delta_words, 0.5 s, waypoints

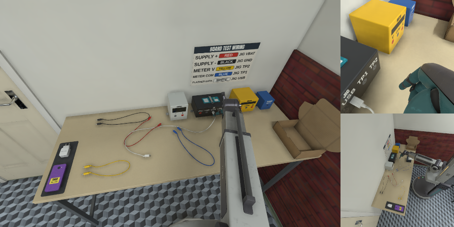R 328 744 700, -38 84 39, 92 32 21, 57, tips 15 -5 122, 15 98 120, 6 36 87, -9 32 78, -18 32 70. Base. Head 0 46. Camera 849, 0 72 69, 100 0 0

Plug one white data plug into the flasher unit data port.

R left 13 down 30 away 29 tipnear 8 cw 2 tipright 11 close 27t501519485i501482485m500500499r500500499l500500500 B500499500 E499500
